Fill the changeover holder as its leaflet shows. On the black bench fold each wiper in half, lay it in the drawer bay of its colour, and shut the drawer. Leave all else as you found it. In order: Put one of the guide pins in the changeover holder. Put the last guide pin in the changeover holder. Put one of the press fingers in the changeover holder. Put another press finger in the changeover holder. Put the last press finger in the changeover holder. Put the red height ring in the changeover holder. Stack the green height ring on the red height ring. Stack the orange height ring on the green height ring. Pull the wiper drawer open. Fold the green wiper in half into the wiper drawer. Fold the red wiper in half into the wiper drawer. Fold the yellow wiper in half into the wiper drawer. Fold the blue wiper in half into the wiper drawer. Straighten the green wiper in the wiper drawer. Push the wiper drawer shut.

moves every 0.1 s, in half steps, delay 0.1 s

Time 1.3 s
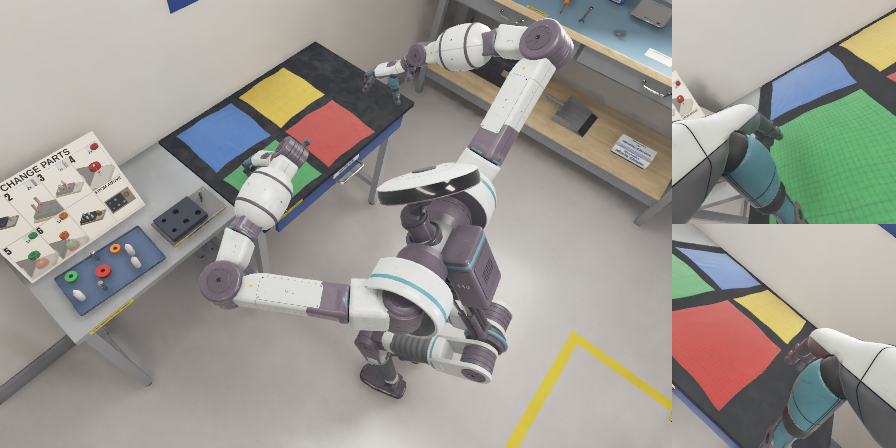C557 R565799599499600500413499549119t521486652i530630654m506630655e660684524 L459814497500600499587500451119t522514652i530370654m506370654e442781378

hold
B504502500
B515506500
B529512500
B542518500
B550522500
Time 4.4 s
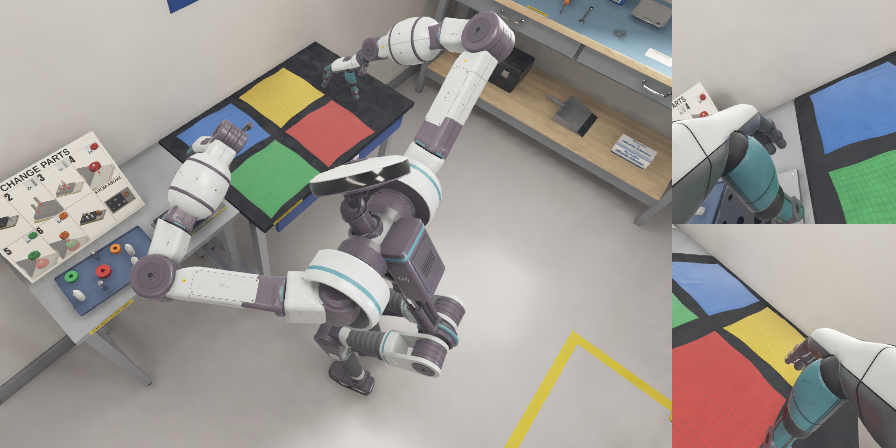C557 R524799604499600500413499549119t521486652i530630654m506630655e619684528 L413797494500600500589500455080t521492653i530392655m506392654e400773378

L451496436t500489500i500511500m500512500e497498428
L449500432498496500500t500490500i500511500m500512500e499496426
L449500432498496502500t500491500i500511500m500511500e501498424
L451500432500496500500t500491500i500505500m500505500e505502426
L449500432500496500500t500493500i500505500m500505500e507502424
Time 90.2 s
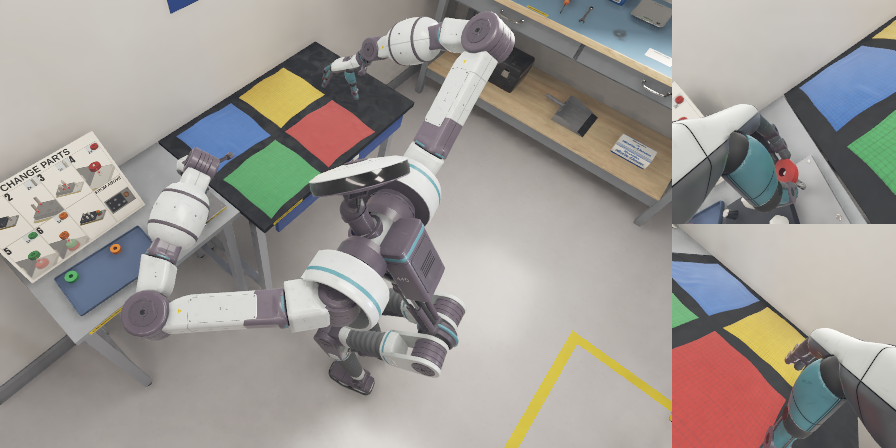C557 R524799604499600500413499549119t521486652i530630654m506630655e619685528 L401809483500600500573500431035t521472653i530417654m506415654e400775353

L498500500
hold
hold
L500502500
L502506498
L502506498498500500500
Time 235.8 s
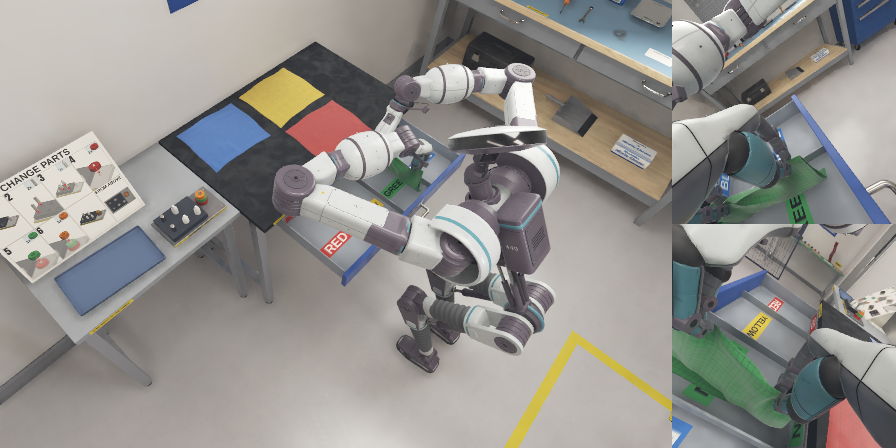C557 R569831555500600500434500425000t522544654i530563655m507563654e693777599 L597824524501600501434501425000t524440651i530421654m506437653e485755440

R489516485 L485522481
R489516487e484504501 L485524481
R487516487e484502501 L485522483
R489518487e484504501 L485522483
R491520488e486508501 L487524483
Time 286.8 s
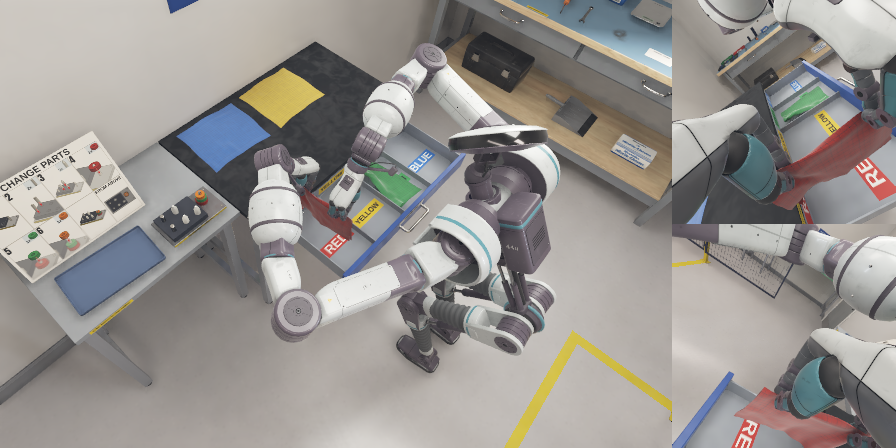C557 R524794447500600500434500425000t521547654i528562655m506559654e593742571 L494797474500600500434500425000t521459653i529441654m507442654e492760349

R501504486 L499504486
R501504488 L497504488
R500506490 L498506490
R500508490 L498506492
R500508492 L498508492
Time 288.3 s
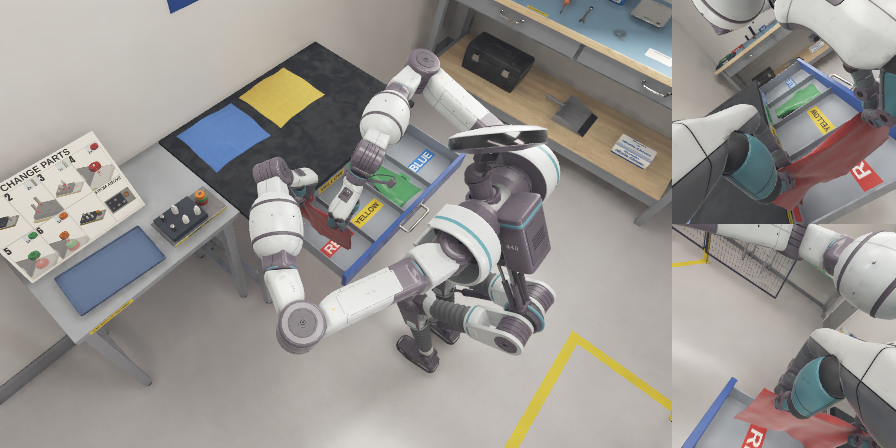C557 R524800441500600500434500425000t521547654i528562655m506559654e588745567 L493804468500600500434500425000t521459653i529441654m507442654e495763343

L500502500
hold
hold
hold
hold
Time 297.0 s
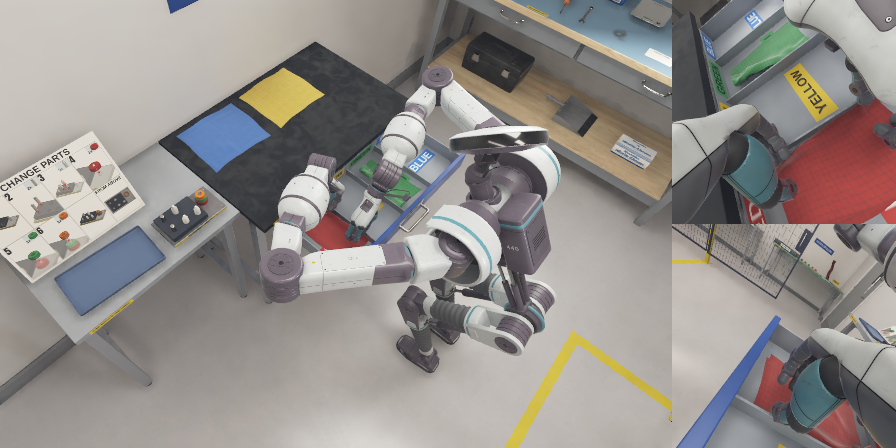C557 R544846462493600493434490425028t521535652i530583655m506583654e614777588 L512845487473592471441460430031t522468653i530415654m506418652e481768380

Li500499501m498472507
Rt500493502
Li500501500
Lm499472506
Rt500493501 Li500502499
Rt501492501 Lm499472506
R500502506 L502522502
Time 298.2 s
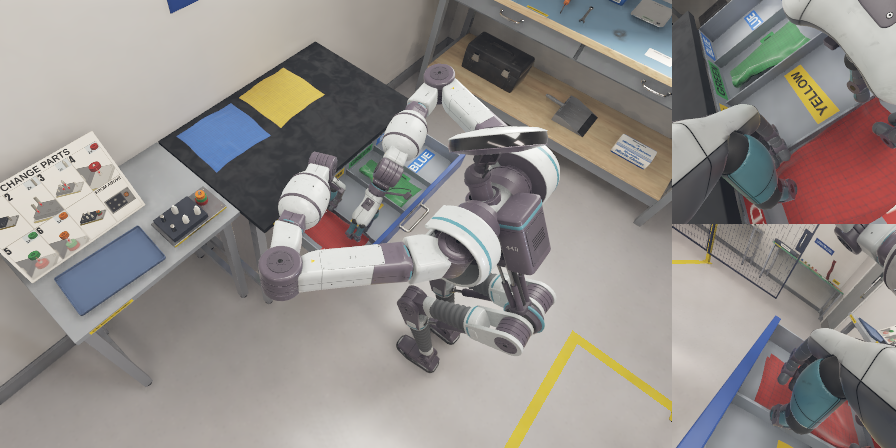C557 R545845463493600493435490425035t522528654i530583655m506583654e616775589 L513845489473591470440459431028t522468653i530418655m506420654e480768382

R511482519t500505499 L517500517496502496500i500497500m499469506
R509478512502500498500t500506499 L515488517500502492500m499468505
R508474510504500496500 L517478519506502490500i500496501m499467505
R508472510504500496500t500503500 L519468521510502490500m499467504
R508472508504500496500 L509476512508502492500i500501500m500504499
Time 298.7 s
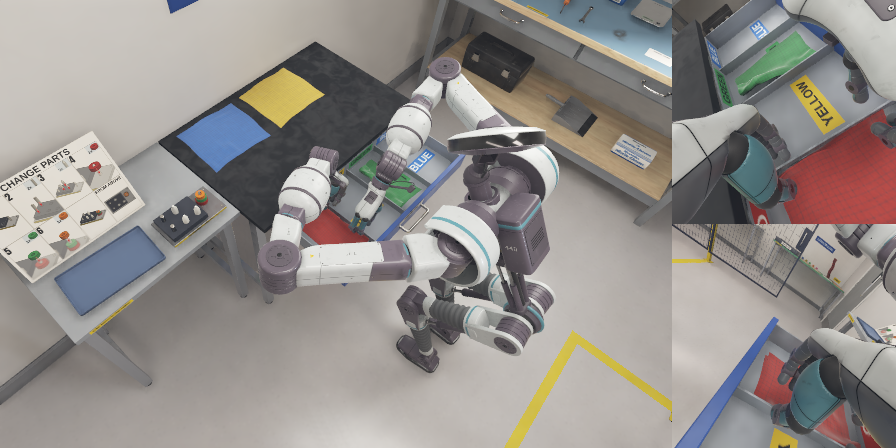C557 R548839467495600494434492425031t522532653i530583655m506583654e620770591 L517841492476593471439463430044t522468653i530416655m505392660e480766386

R506474506504500496500 L504474508506502490500i500501500m501523497
R504474504504498496500 L502474506508500490500m501526495
R506472506504498496500e498460494 L504474508508500492500m501517496
R506474506504500496500e500460498 L506474508508500494500
R506476506504500496500 L504476508506500494500
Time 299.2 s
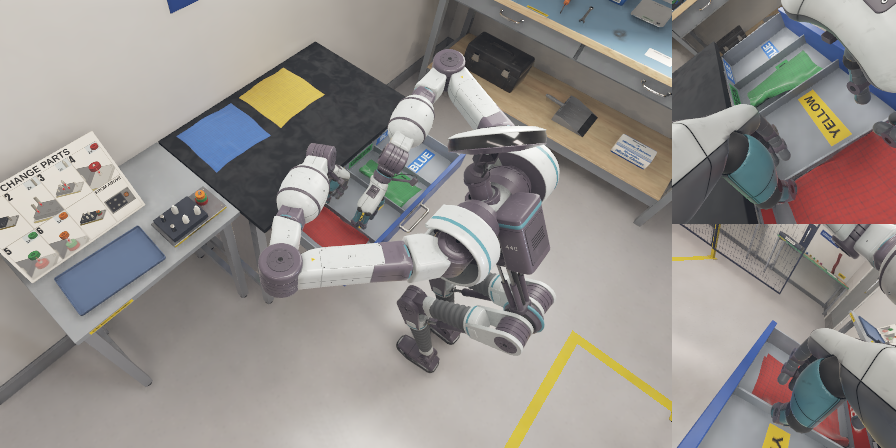C557 R549832469498600498435497424030t522533653i530583655m506583654e620761591 L518834495483596478436472429032t522468653i530417655m506415655e480766383

R504484504502500496500 L502484504504500494500
R500486504 L502486504504500496500
R502492502
L502498502
hold
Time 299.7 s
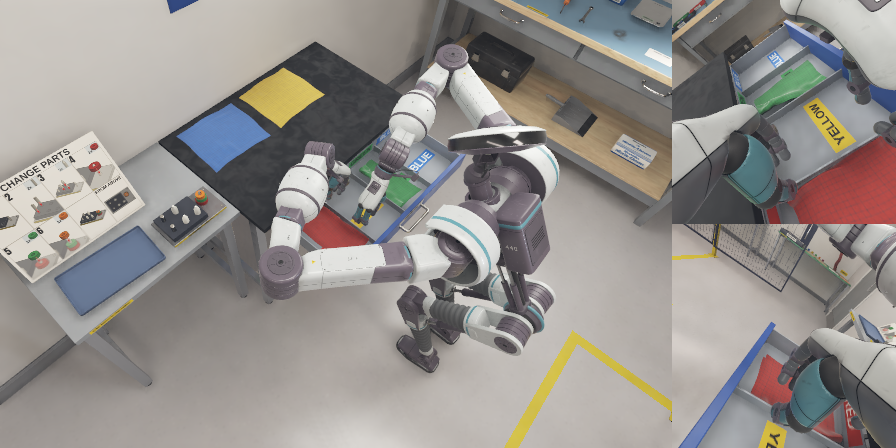C557 R550828470500600499435499424030t522533653i530583655m506583654e621756591 L519831496486597482435477428031t522468653i530417655m506416655e481765381

L500500500500500498500
hold
hold
R506496510t499496500i500504500m500504500 L498496498502500500500t500503500i500497500m500497500
R511490523t499492500i500507500m500507500 L496490494504498498500t500507500i500493500m500493500e505492486
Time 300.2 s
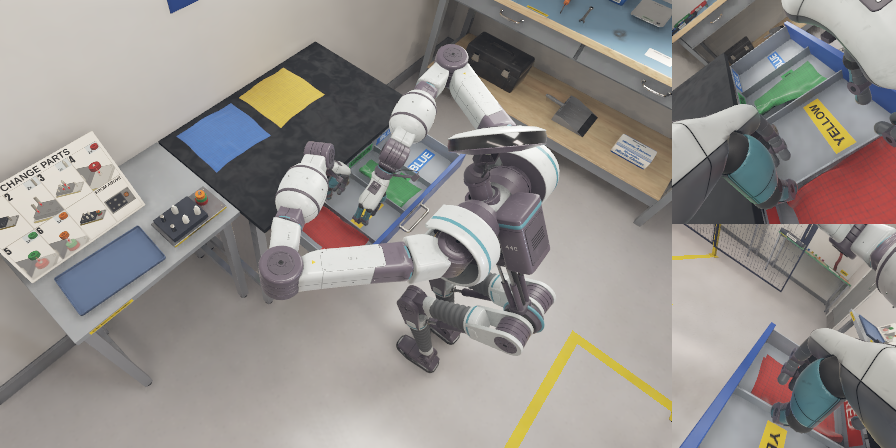C557 R550828470500600499435499424030t522533653i530583655m506584654e621756591 L519831496487597482435478428031t522468653i530417655m506416655e481766381

R515486529t500489500i500510500m500510500 L494486492504498496500t500510500i500490500m500490500
R515484529502500500500t500489500i500511500m500511500 L494486492504500496500t500511500i500489500m500489500
R515486527t500490500i500510500m500509500 L494488494504500496500
R513486529t500494500i500506500m500506500 L494488494506500496500
R515488529 L492486494506500496500
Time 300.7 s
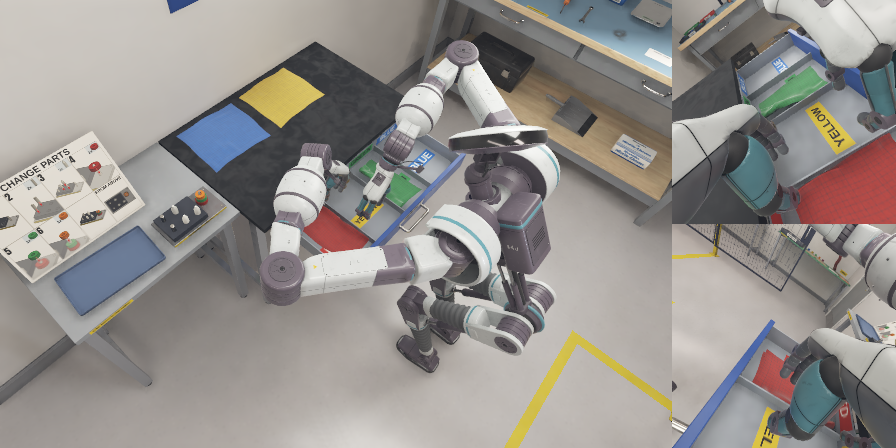C557 R554824478499600500435500424059t521519653i530598655m506598654e630753594 L518827495489598486435482426056t521480653i530404655m506403655e482765377

R515486531 L492486494504500496500
R515484531 L492486494504500496500
R515484533e544486510 L492486494506500496500
R514484535 L492486494506500494500
R514484537 L492484494506500494500
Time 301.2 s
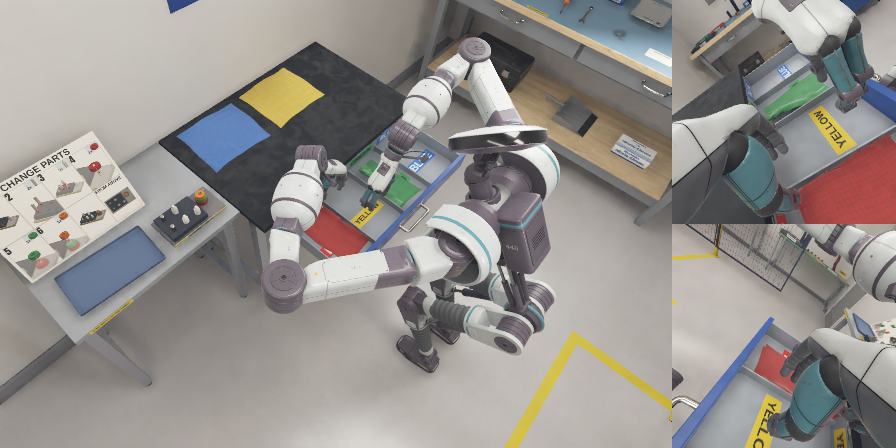C557 R558820486499600500435500424061t521517653i530599655m506599654e641752597 L516823493493599491434489425057t521481653i530403655m506403655e483765371

R516484539500502498500 L492484496504500496500
R516484541 L490484496504498496500
R516484543 L490484498504498496500
R516484543 L488484497506500496500
R516484545e554494504 L488484499506500496500
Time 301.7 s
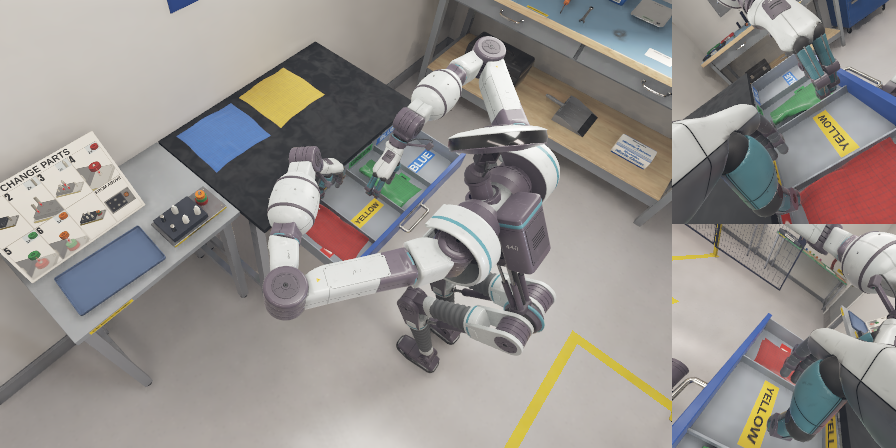C557 R562816496500600500434500425061t521517653i530599655m506599654e655752600 L514819492497600496435495425057t521481653i530403655m506403655e484766367

R516486549502500500500 L488484499504500496500
R516486551 L488484499502500496500
R516486551 L490484502502500496500
R512486553 L490486504
R510488556 L488486505502500500500
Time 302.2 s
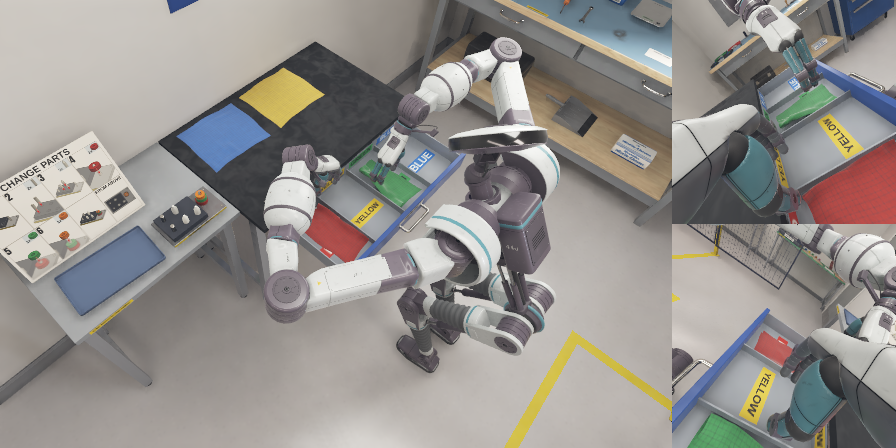C557 R567812509499600500434500425061t521517653i530599655m506599654e670752601 L511815493500600500434500425058t521481653i530403655m506403655e485766364

R501490564e542504498 L486486509e498488508
R491490574e534500498 L483486513
R476488583 L481486517
R464490590 L479486519
R454492594 L477488523
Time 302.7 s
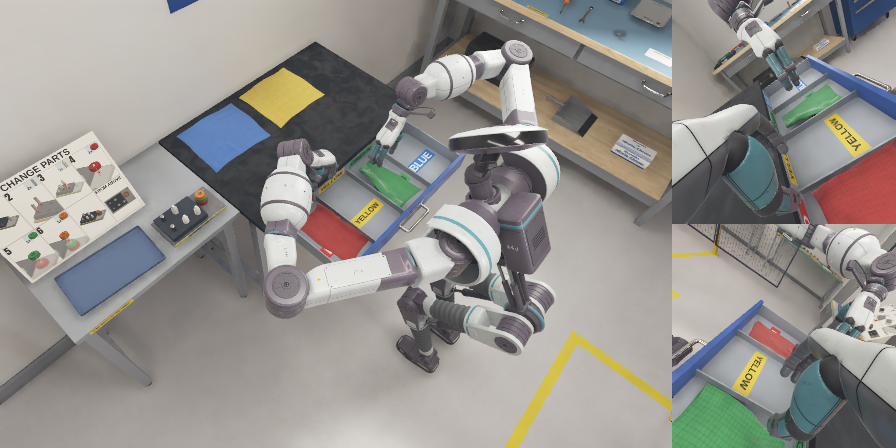C557 R565809528500600500434500425061t521517653i530599655m506599654e680754601 L507811496500600500434500425058t521481653i530403655m506403655e484764367

R446494594e476500501 L475486525
R442494590 L473486529
R438494583 L473486531
R437500577e454502502 L473488531
R431502573e450500502 L471490531
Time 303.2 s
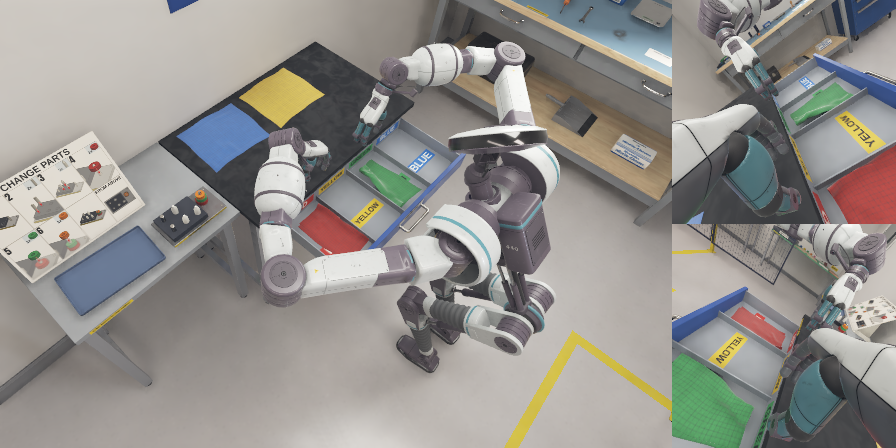C557 R550807551500600500434500424062t521517653i530599655m506599654e675757601 L500807503500600500434500425058t521481653i530403655m506403655e482763374

R427502573504500502500e444502500 L471492531e492494536
R423502575506500504500e436502497 L473492531e495486530
R419502574506502504500e434500495 L475492531
R417504574506502504500e428508495 L477498527
R415506572506500504500e424506491 L479498525
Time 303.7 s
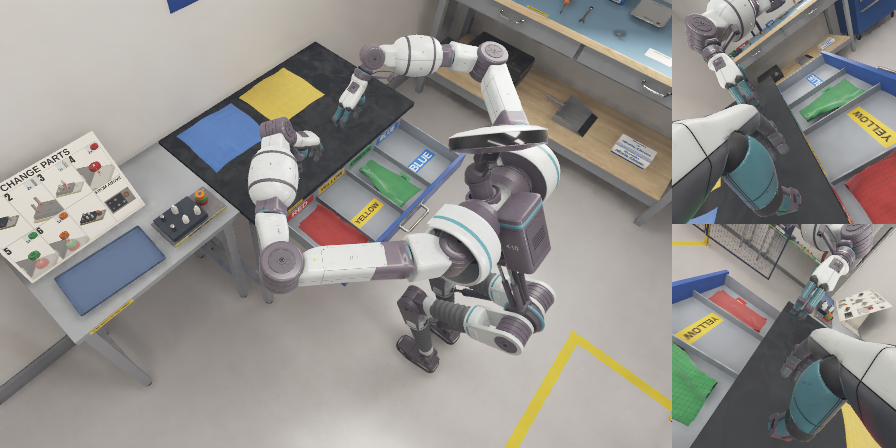C557 R530808571498600501434500425062t521517653i530599655m506599654e659757601 L493805511500600500434500425058t521481653i530403655m506403655e481761383

R415510570506500504500e422510489 L479502523
R415502566506500506500e427502485 L479494525
R423510563506502506500e425510485 L483506519
R425504559508502506500e433502481 L481498521
R432508553508500504500e431506479 L485500519500500500500
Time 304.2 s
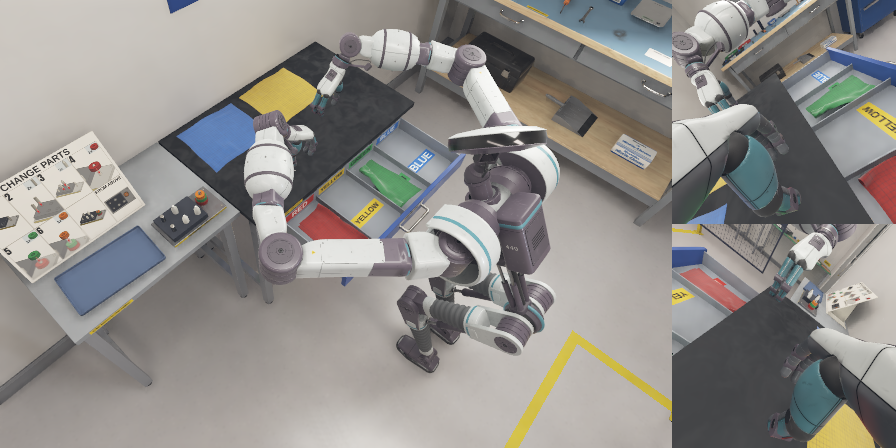C557 R509809589495600504434500425062t521517653i530599655m506599654e639760598 L488805517500600500434500425058t522481653i530403655m506403655e480762389

R438508549506500504500e433508479 L485500519
R444510546506500504500e437510479 L485502517
R450508540e445504478 L485498519
R459506532e455502476 L487498517
R467508527504502502500 L487500515
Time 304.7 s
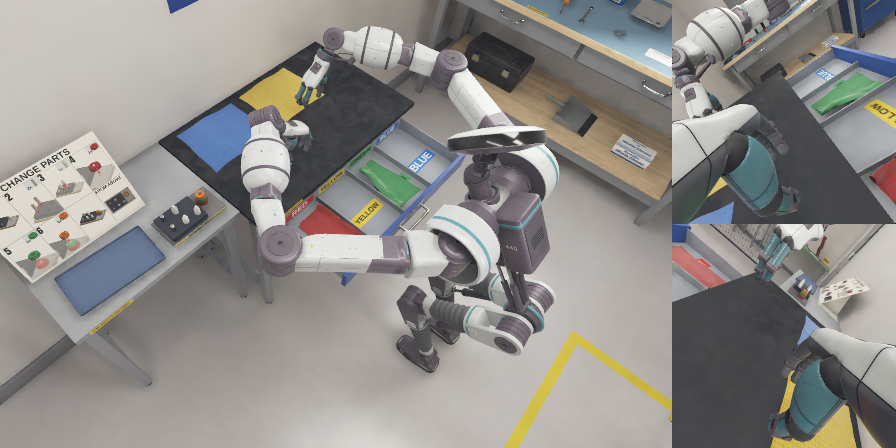C557 R494811601492599507435500424062t521517653i530599655m506599654e622762592 L484805522500600500434500425058t522481653i530403655m506403655e479762395

R471510525 L487502515
R473512523 L489502516
R475512521502500502500 L489502516
R477512517 L489500514
R481514517 L491500512
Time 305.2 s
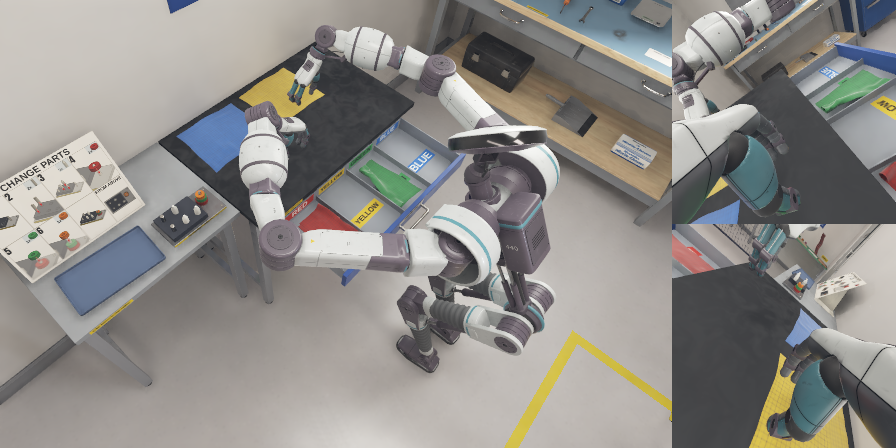C557 R487814607491599508434500425062t521517653i530599655m506599654e611764587 L480805526500600500434500425058t522481653i530403655m506403655e479762400

R483514515502500502500 L493500512
R485516515 L491500512
R485516513 L491500512
R485516511 L492500510
R488514509 L492500510
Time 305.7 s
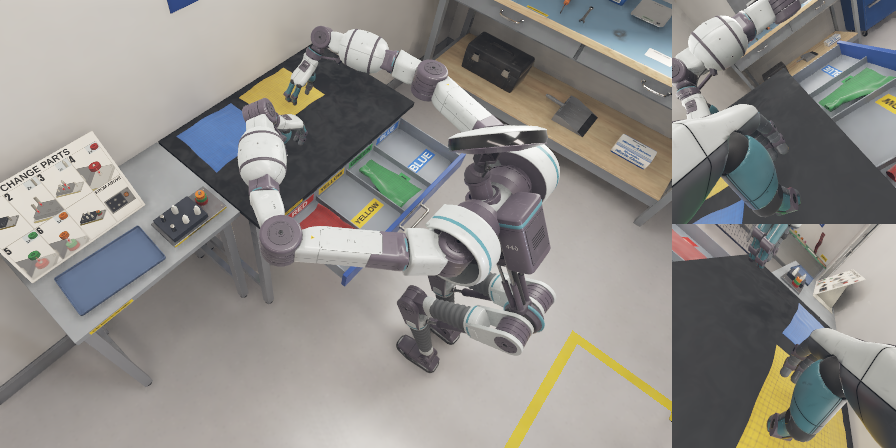C557 R483818611490599509434500425062t521517653i530599655m506599654e603766582 L478805529500600500434500425058t522481653i530403655m506403655e479762403

R490514508 L494498510
R492514508502500500500 L496498510
R492516508 L496500508
R494514508 L494500508
R494514504 L494500508
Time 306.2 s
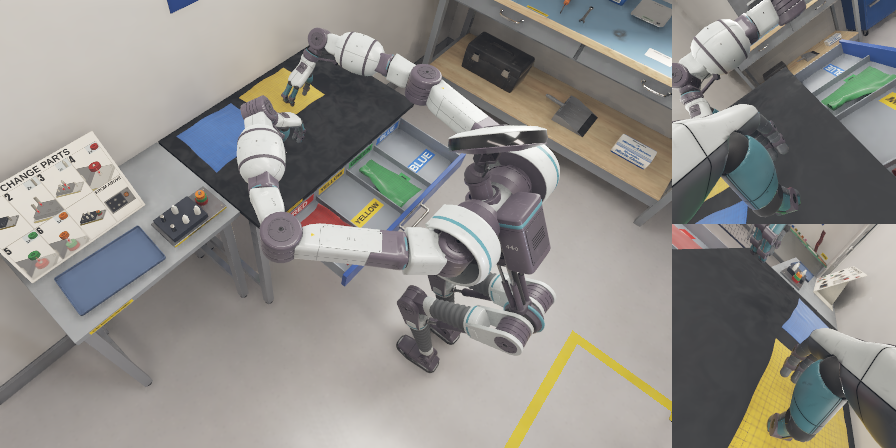C557 R480822613490599509434500425062t521517653i530599655m506599654e598768578 L477805531500600500434500425058t522481653i530403655m506403655e479762406

R494512504 L496500508
R496512504 L498500506
L498500504
hold
hold
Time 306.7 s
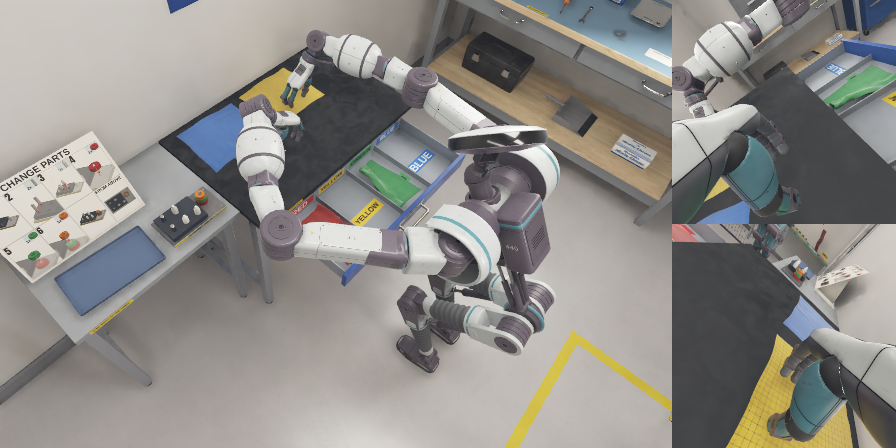C557 R479825614490599509434500425062t521517653i530599655m506599654e595770576 L476805533500600500434500425058t522481653i530403655m506403655e479763408

R500500500
hold
R498506500
R498508500
R500512498
R500510498500500502500
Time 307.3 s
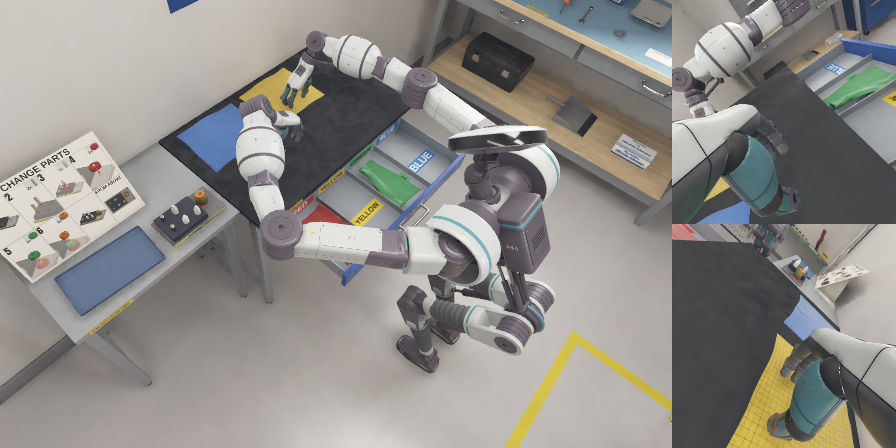C557 R479826614490599509434500425062t521517653i530599655m506599654e594770576 L476805533500600500434500425058t522481653i530403655m506403655e479763408

R500512500
R500510500
R500512498
R500510498
R500510500498500500500
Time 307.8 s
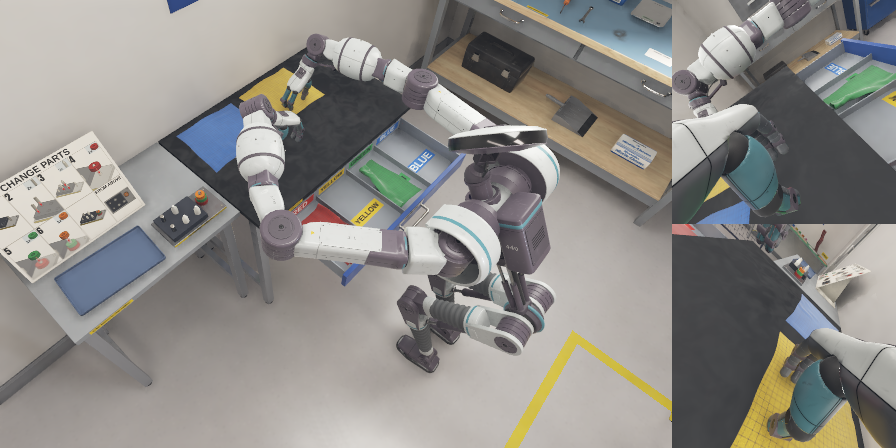C557 R479829613489599509434500425061t521517653i530599655m506599654e595772577 L476805533500600500434500425058t522481653i530403655m506403655e479763408

R500500500500500500500
hold
hold
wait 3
R500500502
R500502502
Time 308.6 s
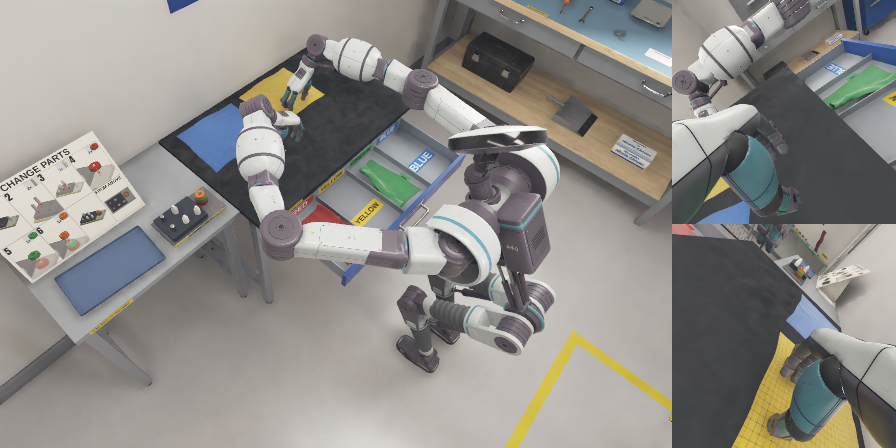C557 R479829613489599509434499425062t521517653i530599655m506599654e595772577 L476805533500600500434500425058t522481653i530403655m506403655e479763408

R500502502498500500500
R500502500
hold
R500504500
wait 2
R500502500
hold
R500504500
Ri501501500
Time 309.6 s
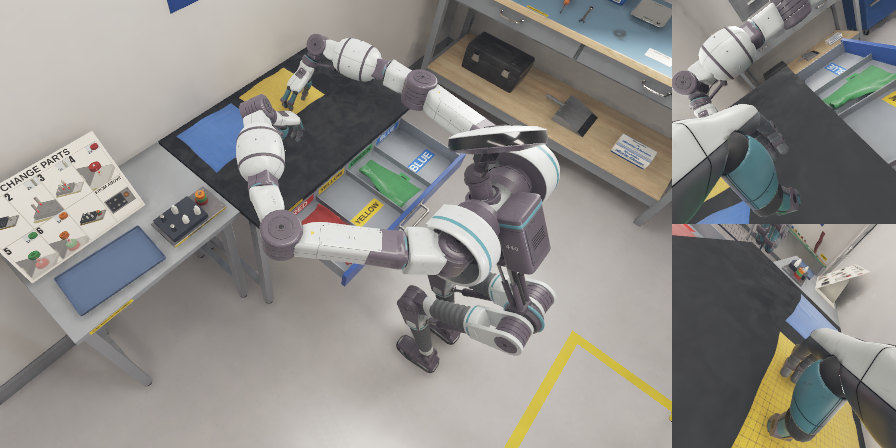C557 R479829613489599508434499425062t521517653i529599655m506599654e595773576 L476805533500600500434500425058t522481653i530403655m506403655e479763408

hold
Rt501499500
hold
Rt501502500i500498500m500498500
Rt500505500i500495500m500495500
R500502500
Rt500505500m500495500
Rt500504500i500495500m500495500
Rt500504500i500495500m500495500
Rt500504500i500495500m500495500
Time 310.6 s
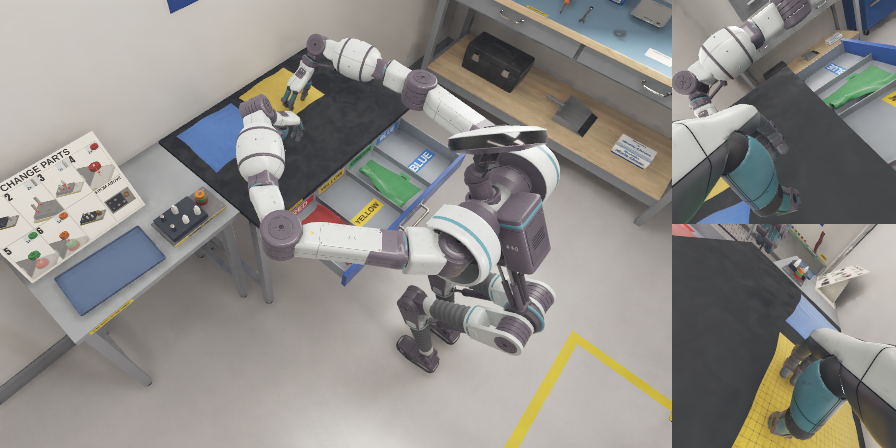C557 R479829613489599508434499425053t521521653i530596655m506593654e595773576 L476805533500600500434500425058t522481653i530403655m506403655e479763408

Rt500504500i500495500m500495500
Rt500504500i500495500m500495500
Rt500504500i500494500m500495500
Rt500504500i500494500m500495500
Rt500505500i500494500m500495500
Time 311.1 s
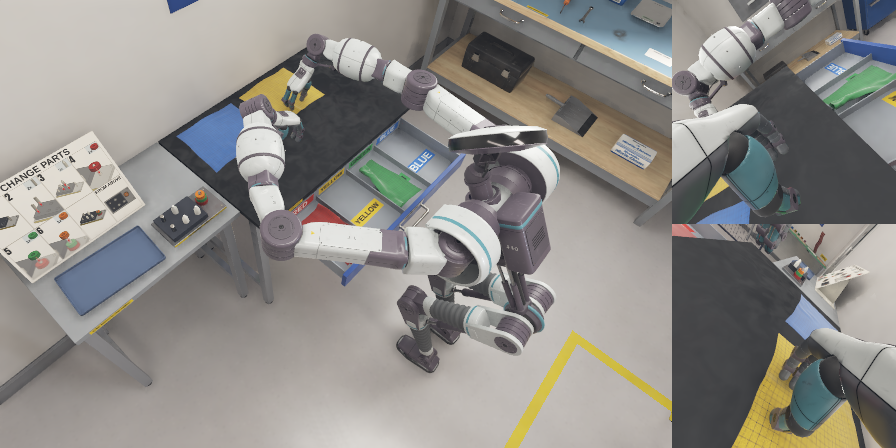C557 R479829613489599508434499425042t521526653i530592655m506585654e595773576 L476805533500600500434500425058t522481653i530403655m506403655e479763408

Rt500505500i500493500m500495500
Rt500505500i500492499m500495500
Rt500505500i500492499m500495500
Rt500505500i500492499m500495500
Rt500505500m500495500
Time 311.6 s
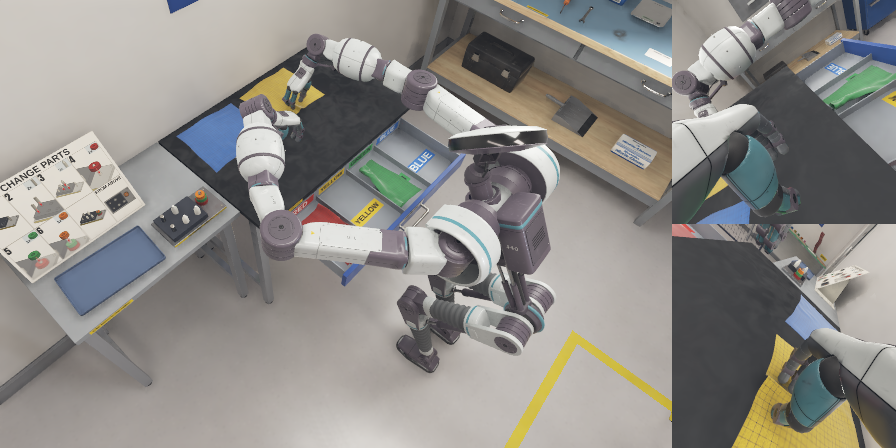C557 R479829613488599508434498425028t521533653i530585655m506577654e595773576 L476805533500600500434500425058t522481653i530403655m506403655e479763408

Rt500505500i500494500m500495500
Rt500505500i500494500m500495500
R502502502t500505500i500494500m500495500
Rt500505500i500492499m500495500
Rt500505500i500492500m500494500
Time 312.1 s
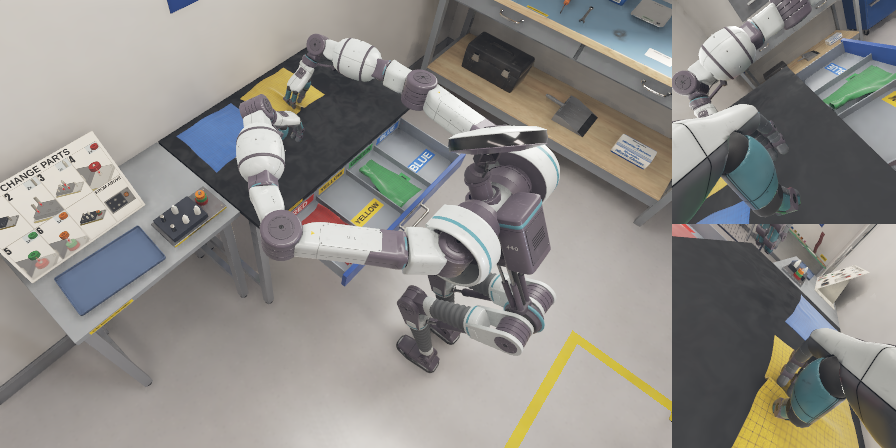C557 R479828613488599508434498425014t522540654i529579655m506570655e595773576 L476805533500600500434500425058t522481653i530403655m506403655e479763408

Rt500505500i500493500m500494500
Rt500505500i500493500m500494500
Rt500505500i500491499m500495500
Rt500505500i500490499
R500502502t500506500i500491499
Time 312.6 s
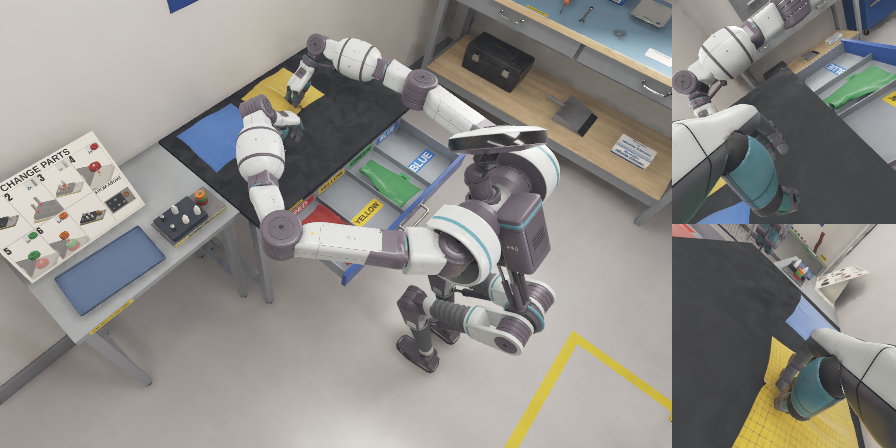C557 R479828613489599508434499425000t522547654i529570656m506563655e595772576 L476805533500600500434500425058t522481653i530403655m506403655e479763408

Rt500506499i500492498m500498499
Rt500509497i500491497m500496498
Rt502521492i499484494m501493496
Rt503532487i499478491m501490495
R500504500t504535485i499477490m501491495
